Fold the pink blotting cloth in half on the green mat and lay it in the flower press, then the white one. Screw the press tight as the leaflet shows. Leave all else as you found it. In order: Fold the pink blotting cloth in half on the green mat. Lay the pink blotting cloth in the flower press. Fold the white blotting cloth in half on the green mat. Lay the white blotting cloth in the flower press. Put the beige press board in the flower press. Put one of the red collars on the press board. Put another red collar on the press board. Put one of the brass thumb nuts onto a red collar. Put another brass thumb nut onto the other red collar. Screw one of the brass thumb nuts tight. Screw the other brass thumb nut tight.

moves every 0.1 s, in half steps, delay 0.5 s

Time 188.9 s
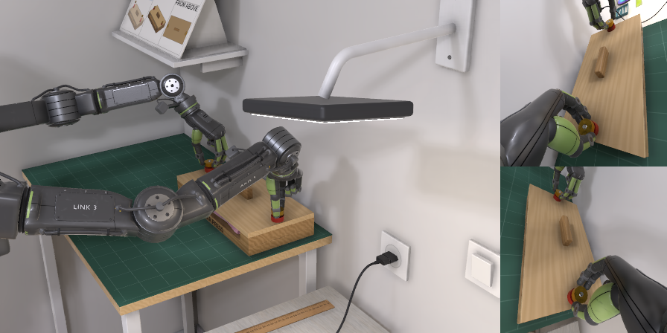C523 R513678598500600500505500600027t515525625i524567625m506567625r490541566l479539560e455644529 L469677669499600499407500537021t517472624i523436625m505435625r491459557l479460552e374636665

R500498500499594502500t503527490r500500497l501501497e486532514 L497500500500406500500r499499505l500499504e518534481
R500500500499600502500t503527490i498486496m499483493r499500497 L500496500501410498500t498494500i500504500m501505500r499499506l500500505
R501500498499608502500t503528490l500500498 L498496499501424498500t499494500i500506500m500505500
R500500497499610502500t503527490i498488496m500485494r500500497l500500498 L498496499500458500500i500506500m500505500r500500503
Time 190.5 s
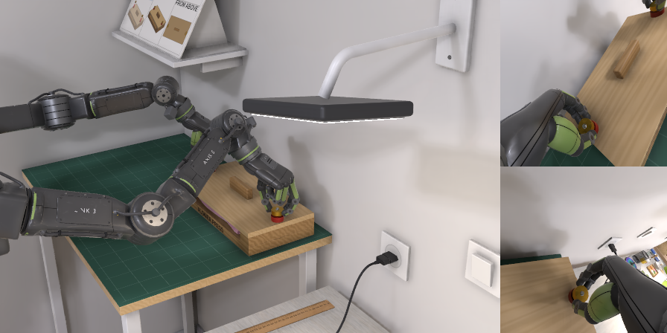C523 R513677599500600500599500489024t516527624i524565625m507567625r490540559l478540553e449656539 L469677669500600500400500493019t521469624i524435625m505435625r490460562l479460556e369640668

R498492499504396498500m500499500r500500502l500500503 L498496499500398500500t499501500m501500500r500500501e565478437
R500494500504400498500t500501500m500499500r500501504l500500503 L498496499503402500500t496500500i500502500r500500503l500500502
R500494500504414498500t500505500i500496500m500495500 L497496497503416500500t496497500i500505500m501504500r500500502
R499494502503430497500 L497498497500432500500t498501500i500505500
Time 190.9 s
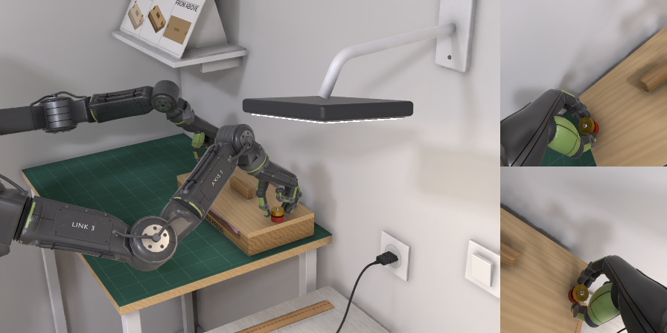C523 R512678598500600499578501563034t515522624i524571625m506572625r490540562l479540555e452658526 L468677670499600500423499436028t519474624i524431625m505430625r490460564l478461558e374641664

R494496501501468498500t500504500m500495500 L494498501500456500500i500505500m500504500
R494496501500516500500t500499500i500496500m500496500 L494498501502482501500m500504500
R494498498497558500500 Lt501492499i499504499m500502500l501500499
R494498498499584502500t501501500i500499501m501500500 L495498496500500500500t502480495i498509497m500506497r500500497l501500497
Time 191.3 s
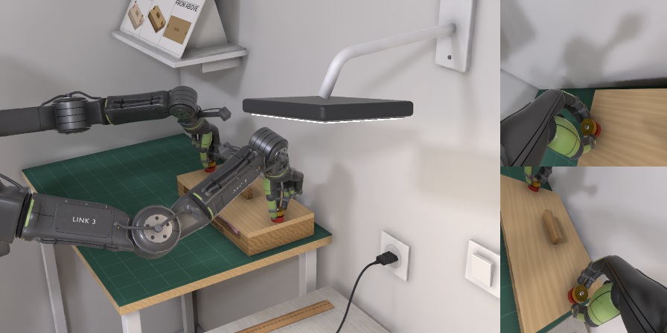C523 R513678598500600499524501597033t515523624i524571625m506571625r490540565l478539559e454652527 L469676670500600500476500403029t516475624i524431625m506430625r490460565l478461559e384637654

R496498499500594500500t501512497i499497499m500495497r500500498l501500499 L494498498t502477493i498510496m500507496
R497500500500602500500t502523493i498492497m499488495r500500497l501500497 Lt502478494i498513496m499508497r500500497
R497500500499606502500t503530489i498487495m499483493 Lt502480494r500500497l501500498
R497500500499610502500r500500497 L496496502l501499498
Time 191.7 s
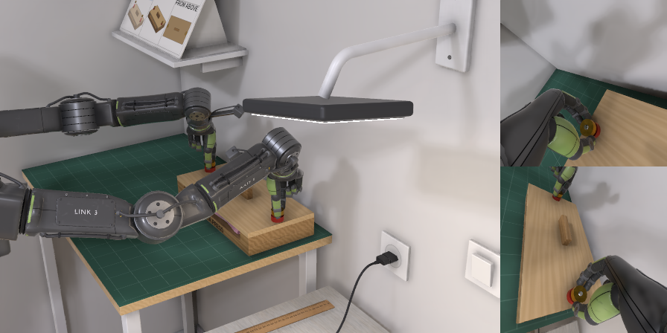C523 R513678598500600499522501597025t515525624i524565625m506565626r490540566l478540560e454650529 L469677670500600500503500400024t515475624i524436626m506436625r490460566l478461560e392634643

R497500500499614502500i498487496r500500497l500500498 Lt502478492i498515495m500509496r500500497l501499498
R499500502500614500500l500500498 Lr500500497l500500498
R499500502500604500500t502526490i497488496r500500497l500500498 Lt502482494i498512496m500506497l500500498
R497500500499586502500t502525491i498490497m499486495r500500497l501501498 Lt502482495m500506498r500499497l500500498
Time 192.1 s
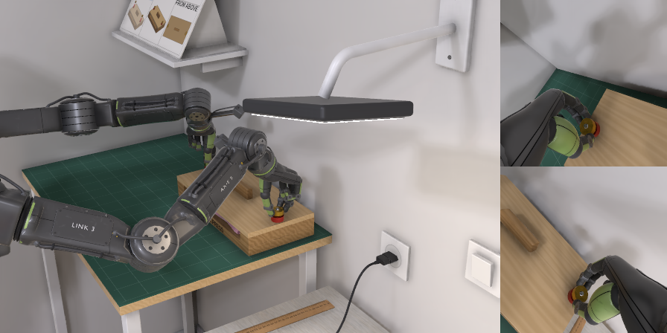C523 R513678598500600500575500566021t515529623i524565625m506566625r490540564l479540558e452657524 L469677669500600500503500400020t515472624i524435625m506437624r490460563l479461557e392635643

R497500500499560502500t503523492i498491497l500501498 Lm500505498l500499498
R496500499499530502500t504521493i498492498m500487495r499501497l500501498
Rt504520494i498493498l500500498 Lt503480494m500506498r499499499l500499499
R496500499500500500500t504519494m500488495l500501498 Lt502482495i499510497m500505498r499499499l500499499
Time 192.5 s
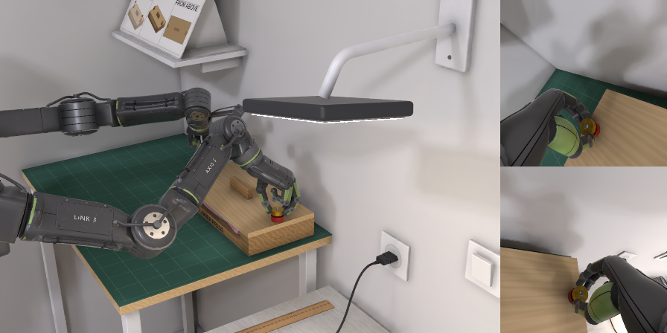C523 R513677598501600500598500482020t514529624i524564624m506565625r491540561l479540555e449654540 L469677669500600500503500400020t515472624i524436625m506438624r490460559l479460554e392634642

Rt504518495m499488496r500501499
Rm499489496l500501499 Lt502483495r500498499
Rr500502499
Rt503516495i499493498r500501499
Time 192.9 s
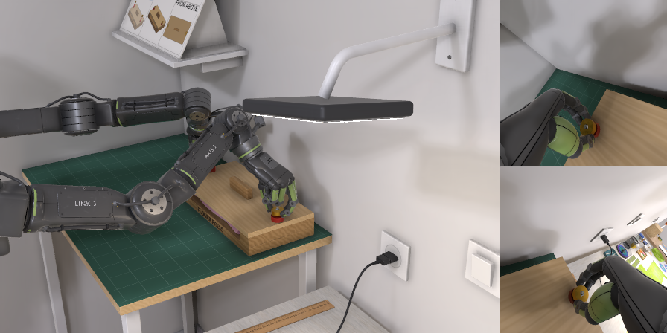C523 R513677598500600500589500455021t514529624i524564625m506566625r490541558l479541553e447649548 L469677670500600500503500400020t514472624i523436625m506438624r490459557l479459552e392634642

R496500499500484500500t501507498i499497499m500495498 L496498499500516500500
R496500499500462500500t500499500i500501500m500501500r500499501 L496498499500536500500
R496500499502434501500t500497500i500503500m500503500r500499501e516530440 L494498501498564499500t502481494i498512496e451514574
R496500499502412501500t499496500i500504500m500504500 L497500500497588500500t501477493i498514496m500506498
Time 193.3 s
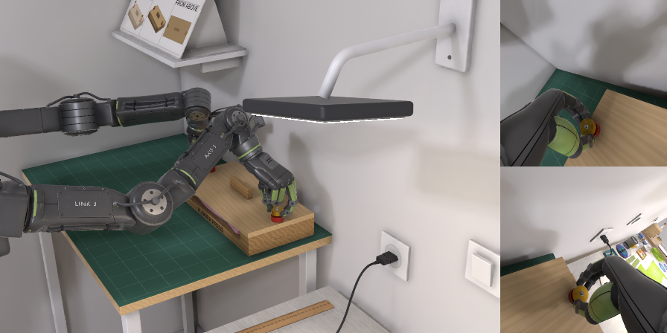C523 R513677598501600500590499455021t514529624i524564625m506566625r490542556l478542551e447650548 L469677670500600500503500400020t515472624i524436625m506438624r490457556l478458551e392634642

R496496499501398498500t499496500i500504500m500503500 L497500500498600499500t499474491i498516495m500507497
R498494499501394498500i500502500r500500501l500499501 L497502497498604499500t497473490i498517494
R498494499501392498500t500498500i500501500r500499504l501498503 L498502499498590499500t495475491m500505498
R498494499503394497500t501502501i500499501m501497500r500499509l501498507 L500502497498570499500t493477492i498516495m500504498
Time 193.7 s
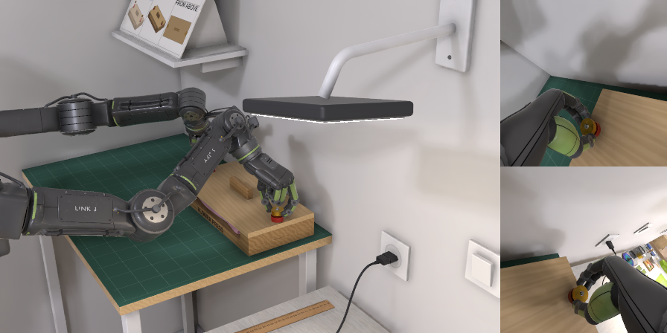C523 R513677598500600500596499472023t515528624i524566625m505567626r490542556l478542551e448652545 L468677670500600500485500401020t517472624i524435626m506438624r490457556l478458551e389636647

R500494497504408498500t501504501i500496501m501494500l501498507 L498500496500542500500t491479493i497519494m500503499
R501492498504430498500i500496500 L498500496500518500500t489481493i497517494m501501499
R498494499504474498500t501502499i500498499m500499499 Lt488482494i498514496m501501500
R498496499503520500500t501511497i499496499m500496498r500500499 Lt487483494i499516495m501500500
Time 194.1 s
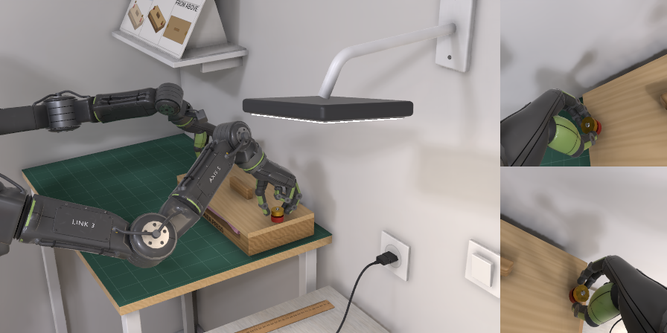C523 R512678599499600499590501543031t514524624i524570625m505571626r490541557l478541552e451658530 L468677670500600500425500434019t522471624i524433626m506440623r490457556l478458551e375640663

R498498499500560500500t502522493i499491498m500491496r500500497l500500498 Lt486483494i498517495
R497498500499588502500t503530489i498486496m499486494l501500497 Lt486483494
R497498500499602502500t504529489r500500497
R500498500499606502500t504524492i498490497m499486495r500500497l501501497e492490550
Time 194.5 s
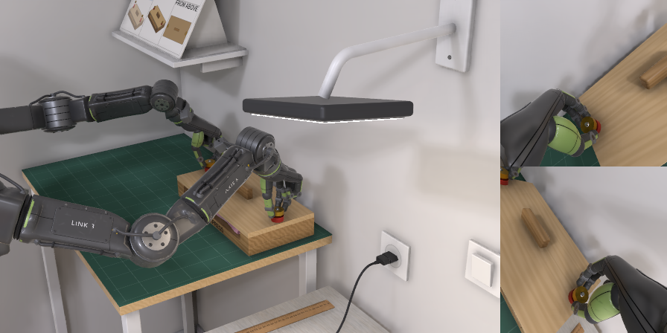C523 R512678598500600500552500585026t515526625i524566625m506567626r490540566l479539559e453655525 L468677670500600500411500455018t523470624i524433626m505441623r490457556l478458551e370641667

R500498497500606500500t505519494i498492498m500487496 Lt486482493i498518494e504496498
R501500496500604500500t506521493i498492497m500486495r500500497l500500498
R498500496499590502500r500500497l500500498 Lt486481493
R497500495499568502500t507519494i499494498m499488496r500500498 Lt496483494i497519494m501502500
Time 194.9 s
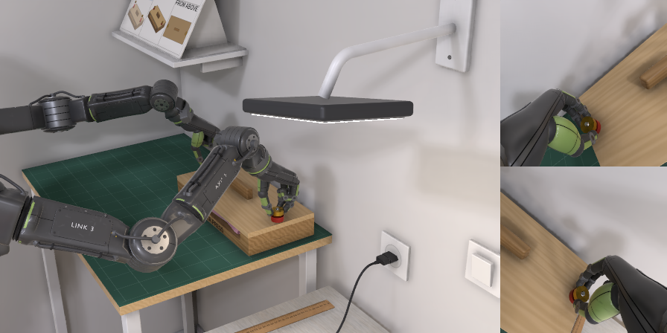C523 R512678599500600500590500544019t513530623i524563625m506567625r490540563l479539557e451658528 L468677670501600500411500455018t522470624i524433626m505440623r490457556l478458551e370641667

R495500493499528502500t504508498i500498499m499494498r500501500 Lt511485496i497515496m500504498
R494500492499480502500t502499500i500501501m499499500r500500502l500500501 Lt513491499i497513497m500504499
R494500492502436501500t502497501i500504501m499501500 Lt512494499i497512497m500502499
R495498493502406501500t501495500i500505500m500503499 Lt511497500i497511497m500499501
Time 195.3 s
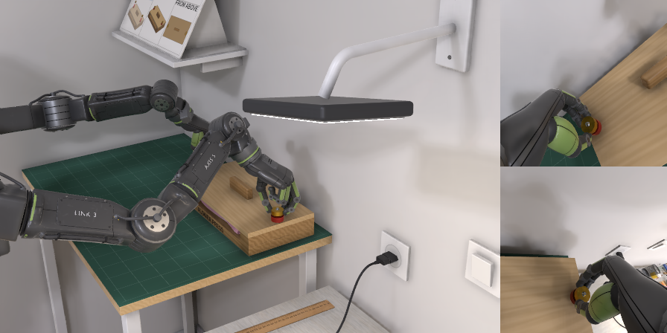C523 R513677600501600501598499480019t511531623i523561624m507568626r490540560l479539554e449655539 L468677671500600500411500455014t508467622i525434626m505442623r490457556l478458551e370641667

R494498495500390500500t502493500i500507500m500504499r500500502l500500502 Lt510501501i498510497m500497501
R495498496501386498500t503495500i499507500m499502499r500500503l501499502e515510429 Lt510503502i498508498m500496501
R497496497503388500500t503497501i500504500m499499500r499501503l501499503 Lt510505503i498507499m500496502r500500501l500500501
R498494496503390500500i500501500r500500502l500499502 Lt509506503r500501502l500501502
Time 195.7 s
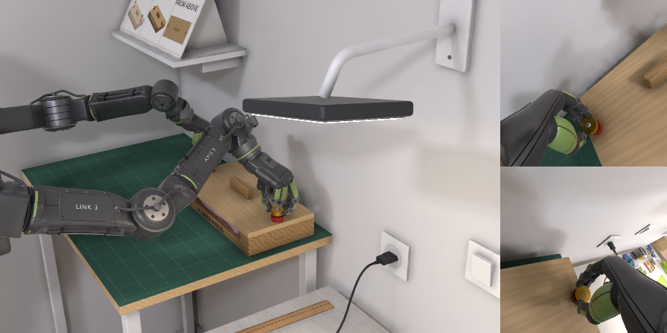C523 R512677600501600500598499481022t511529623i524563625m507570626r491540560l479540554e449654541 L468677671501600500410501456006t505460621i525434626m506444622r490457556l478458551e370641667

R498494499504394498500r500500502l500500502 Lt509505502i499506499m500498501r500501503l501501503
R498492499504396498500t501500500r500500502 Lr500501504l501501503
R500494500506406499500t501505500i500496500m500495500l500501502 Lt505501500m501498500r500501504l501501503
R500496500504424498500 Li499506498r500501504l500501503
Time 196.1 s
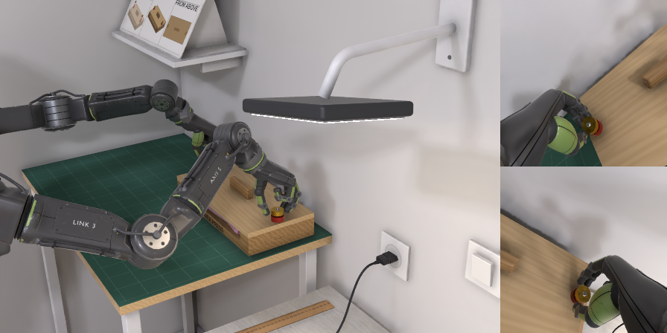C523 R512678599500600498582501558033t514523624i524571625m507573625r490540563l479539556e452657526 L468677671501600500410501456011t506463622i525434626m506440624r490457556l478458551e370640667

R497496500504446498500t500502500i500496500m500495500 Lt501496499m501500500
R496496499501472498500t499500500i500496500m500495500 Lt499491498i499507498m500504499r500500499l501500500
Ri500496500 Lt499486496i499509498m500506498r500500497l501499498
Rt499503499i500501500m500499500 Lt500481494i498513497m499509497
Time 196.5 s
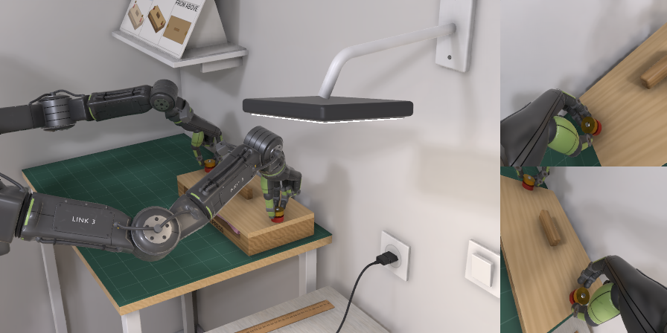C523 R512678599500600499529501596033t515523624i524571625m506571625r490540565l479539558e453652526 L468677671501600500410501456020t513470624i525433627m506438625r490458560l479460554e370640667

Rt500513497i499498499m500497498r500500499l500500499 Lt500482495r500500497l500500498
Rt501523493i499493497m499492496r500500497l500500497 Lt500484495i498512497m499508497r500499497l500500498
Rt502533488i498487496m499488494l501500497 Lt500488497i498510498m500506498r500500498
R497496500500514500500m499488495r500500497 L498498496499496502500t500495499i499504499m500503499r500500501l500499500
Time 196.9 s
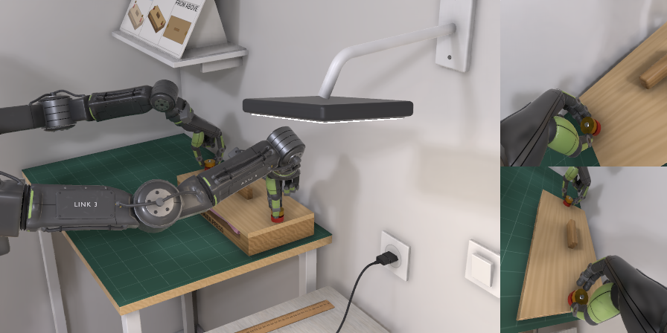C523 R512678599500600500497500600026t516523625i524565625m506564625r490541566l479539560e454642534 L468677670500600500410500456019t512470624i525433626m507437625r490459561l479460556e370640667

R497494497500530500500m500487494r500500497l501501498 L499498494499488502500t501501500i500499500m500499500l500500501
R497496497501550498500l501500498e502546454 L499496492500480500500t501503500i500497500m500497500
R498498499500566500500t503529489r500500497l500500498 L499496492500472500500t501504500i500495500m500496500
R497498500500576500500t505527490i499493498r500500497l500500498 L499496494500468500500t503509500i500492499m501492500r500500502l500500502
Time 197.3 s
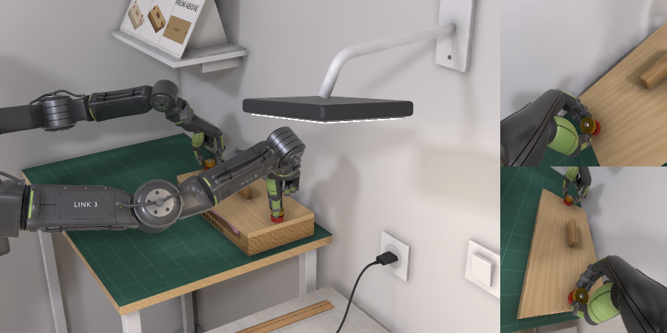C523 R512678598500600499497501600020t517527624i523561623m506563624r490541563l479539557e454642534 L468677670500600500410501456018t510469624i525434627m506437625r490459558l479460553e370641667

R500500500500576500500t509526491i499494498l500500498 L500496497500468500500t503507500i499495499m501493499r500502503l500500503
R500500500500566500500t513524492i499496498r500501497l500501498 L499498502502472501500i499498499r500502503
R501500498500550500500t515523493i499497499m497485495l500501498 L499498502502480501500t502501500i499501499m500499500r500501503
R500500497500532500500t516523493i499498499m497486495 L498498499500488500500l500500502
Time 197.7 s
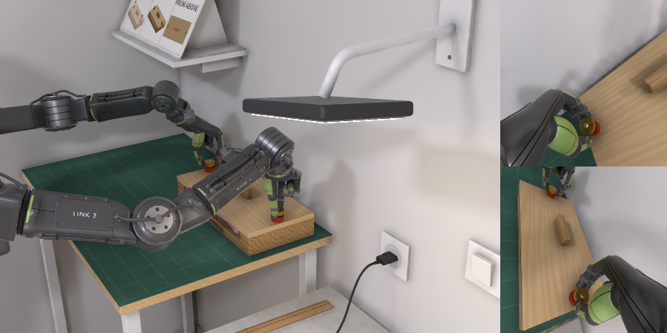C523 R512678599500600499529501596019t511528624i523559623m508565625r490540560l479540555e454651526 L468677669500600500417500444025t511472624i525431627m506433626r490459560l478460554e372640666

Rt517523493m497484494r499501499l500501499 L498498499i500501500r500500502
Rt517522493 Lm500501500r500500502
Rt505518494i499495499m498480492r499502499 Lr500499502l501501502
Rt494511496m499486495
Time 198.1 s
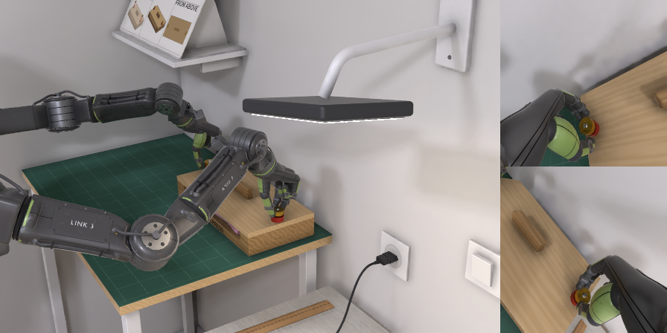C523 R512678599500600500568500573019t507528623i523558623m508566625r490541557l479541552e453655523 L469676669500600500429500429037t514479624i524427625m507426625r490461563l478460557e375640663

Rt493505498
Rt493503499i500497499m500489496 L497494495
R502502486t493499501i500498500m500490497 L499494492
Rt492495503i501500501m500492498
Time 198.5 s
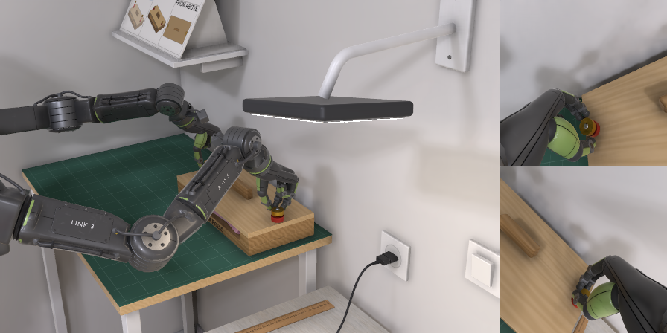C523 R511678600501600501572499569001t525544619i522557622m506564625r490542556l478541551e453656523 L469677670500600500431500428036t514479624i524427625m506427625r490461565l478460558e375640663

Rt492492504i501501501m500493498
Rt492490504i501502501m500494498 L498496496
Rt492489503i500502500m500495498r500499502l501500501
R502504486499500502500t492488503i500502500
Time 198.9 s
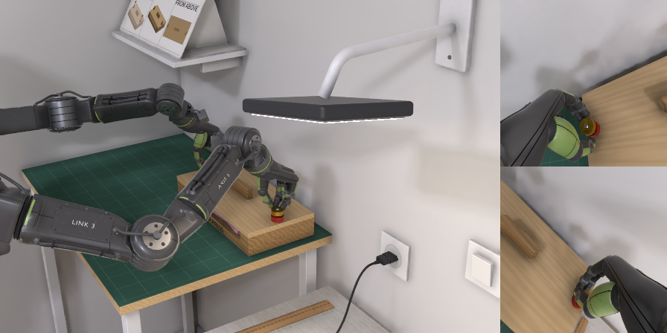C523 R511678601501600501572499569000t524546619i522557623m506563625r490543556l478542551e453656524 L469677670500600500431500428036t514479624i524427625m506428625r490460566l479461560e375640663

R503504484499494502500t492486504i500505501m500499499r500500503
R504502485497486500500t493484503i500509501m500504499r500499504l501498505
R504502485498478499500t493483503i500511501m500507499r500498507l500498504
R504502485498472499500t492484502m500506499r500498506l500499503
R503498490500470500500t495491500m500505499r500499505l500500502
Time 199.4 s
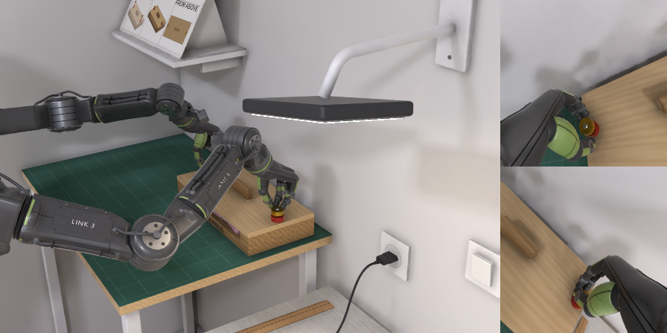C523 R511677601501600501572499569001t524545620i523559625m506564626r490543556l478542551e453656524 L469676669500600500431500428036t514479624i524427625m506428625r490460566l479461560e376640663

R500494497501470498500t499497500m500502500r500500502
R497496500501476498500l500500502
R496496502500482500500t501501500m500499500l500500502
hold
